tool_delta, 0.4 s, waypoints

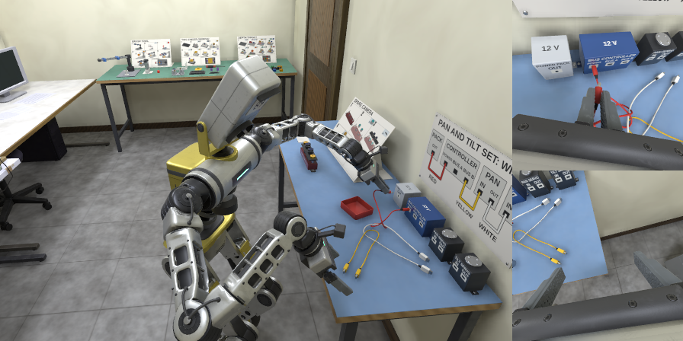R 202 653 589, 64 77 3, 5 0 -100, 110. L 476 702 1031, 65 72 -22, -32 0 -95, 11. Base. Camera 1627, -1 51 86, 100 2 0

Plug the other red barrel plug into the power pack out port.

R500500500501501499500 L473439539525500474489 B500500500
